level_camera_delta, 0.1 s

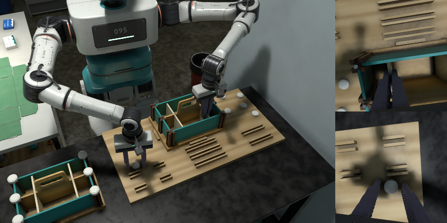R -99 951 629, 0 100 0, -98 0 -18, 48. L 178 891 838, 0 100 0, -90 0 -43, 5. Base. Camera 986, 2 72 69, 100 -2 0

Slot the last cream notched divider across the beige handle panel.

R500500499500500500460 L500500500500500500517 B500500500
